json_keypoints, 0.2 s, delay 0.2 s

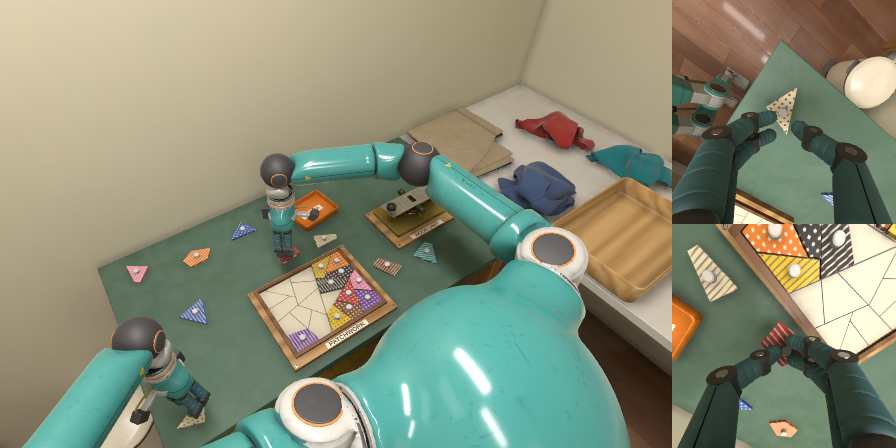R 551 35 69, -4 3 -100, -79 61 5, 4, tips 0 -11 144, 12 10 146, -12 10 146. L 335 378 60, -4 -3 -100, 82 57 -5, 16, tips 0 17 145, 12 -16 146, -12 -16 146. Base. Camera -82 312 882, 57 -38 -73, -56 -83 -1
{"right": {"points": [555.8, 31.4, 188.9, 560.7, 27.8, 68.5, 541.7, 42.4, 69.7], "thumb": [0.0, -10.9, 144.5], "index": [11.5, 10.2, 146.1], "middle": [-11.5, 10.1, 145.8]}, "left": {"points": [339.5, 381.2, 180.2, 349.1, 387.7, 59.4, 319.9, 367.6, 61.2], "thumb": [0.0, 16.8, 145.5], "index": [11.5, -15.9, 146.1], "middle": [-11.5, -15.8, 146.2]}, "base": [0.0, 0.0, 0.000]}

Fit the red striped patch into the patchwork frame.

{"right": {"points": [485.2, 76.6, 192.0, 488.8, 76.9, 71.7, 468.9, 75.0, 72.7], "thumb": [0.0, -7.5, 143.0], "index": [11.5, 7.9, 144.9], "middle": [-11.5, 6.4, 144.4]}, "left": {"points": [339.5, 381.2, 180.1, 349.1, 387.6, 59.4, 320.0, 367.6, 61.2], "thumb": [0.0, 16.9, 145.5], "index": [11.5, -15.6, 146.1], "middle": [-11.5, -16.1, 146.1]}}
